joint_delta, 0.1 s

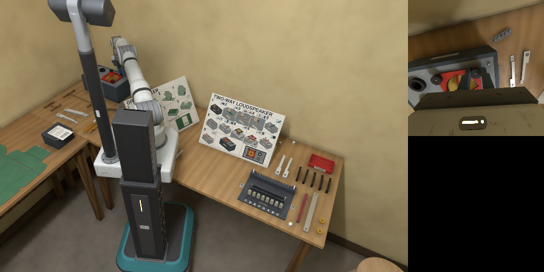R joints -27 72 39 0 70 57, 728 341 943, -1 -1 -100, -49 -87 1, 24. Torso joints 599. Base. Camera -963 -294 2012, 73 3 -68, 8 -100 5

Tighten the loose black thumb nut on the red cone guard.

R501499503503498773493 B500500500
